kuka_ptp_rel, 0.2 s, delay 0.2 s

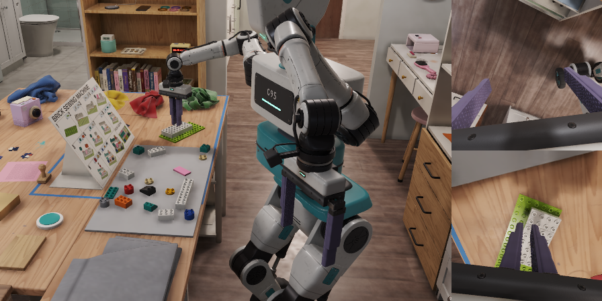R joints 82 117 -96 98 92 -76 -56, 197 -644 72, 0 -1 -100, 60 -80 1, 13. L joints 143 -10 117 102 39 72 110, 355 471 287, 0 0 -100, 0 -100 0, 128. Torso joints 301. Base. Camera 838 1064 861, -41 -79 -45, -89 45 1

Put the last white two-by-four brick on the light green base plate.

R: PTP_REL {A1 -0.18, A2 -1.78, A3 1.11, A4 1.95, A5 -0.22, A6 -0.47, A7 -4.07}
R: GRIP(75.5)
